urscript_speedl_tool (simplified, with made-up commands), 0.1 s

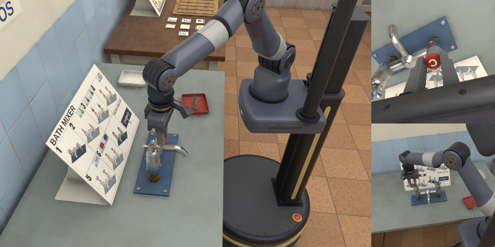R -55 693 717, 0 100 0, -24 0 -97, 24. Base. Camera 1732, 1 66 75, 100 -2 0

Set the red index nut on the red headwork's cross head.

speedl(in_tool([-0.108, -0.055, 0.044, 0.06, -0.05, -1.69]), a=5)
rq_move(255)
set_base([0.000, 0.000, 0.00])
